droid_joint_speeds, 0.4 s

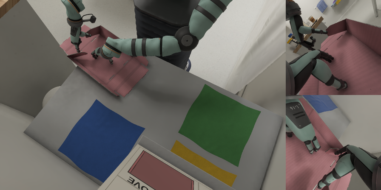R joints 15 48 -25 115 65 -100 74, 396 -276 864, -27 2 -96, 96 -6 -27, 62, tips 13 -11 103, 13 90 103, 5 37 62. L joints 53 1 -63 62 77 -57 -14, 400 -164 814, 1 -2 -100, -7 100 -2, 76, tips 14 3 104, 18 -86 105, 3 -85 105. Torso joints 315. Base. Camera 718 282 1598, -30 -21 -93, -51 86 -3

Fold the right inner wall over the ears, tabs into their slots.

[-0.26, 0.29, 0.26, 0.23, 0.09, 0.23, -0.25, 0.24, 0.000, 0.000, 0.000, 0.000, -0.003, 0.000, 0.000, 0.000, 0.000, 0.00, 0.00, 0.00, 0.00, 0.00, 0.00, 0.00, 0.07, 0.000, 0.000, 0.000, 0.000, 0.000, 0.000, 0.000, -0.001, -0.003, 0.000, 0.000, 0.000, 0.000]
